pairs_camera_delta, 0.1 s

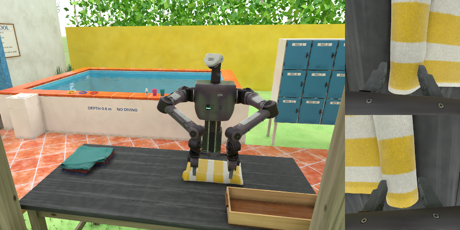R 141 351 1462, 3 87 49, -15 48 -86, 52. L 359 362 1432, 3 87 49, 15 -49 86, 52. Base. Camera 898, -1 -94 -34

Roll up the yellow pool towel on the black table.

R: position x=+0 y=+12 z=-4 rotation rx=+3.9 ry=+0.1 rz=-0.5 grip=-3 | L: position x=-1 y=+10 z=-1 rotation rx=+3.6 ry=+0.3 rz=-0.8 grip=-3 | base forward=+0 left=+0 turn_left=+0.0
